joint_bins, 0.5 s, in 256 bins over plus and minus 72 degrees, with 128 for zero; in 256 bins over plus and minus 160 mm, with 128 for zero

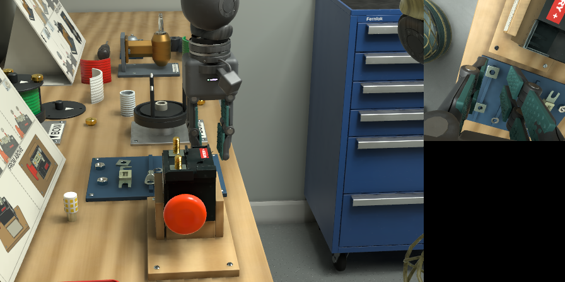R joints 154 -4 10 110 0 -44 -58, 679 -103 91, 0 0 -100, 93 -36 0, 30. Torso joints 523. Camera 1192 810 525, -46 -81 -38, -87 49 0

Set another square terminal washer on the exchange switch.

125 128 128 129 127 132 127 68 128
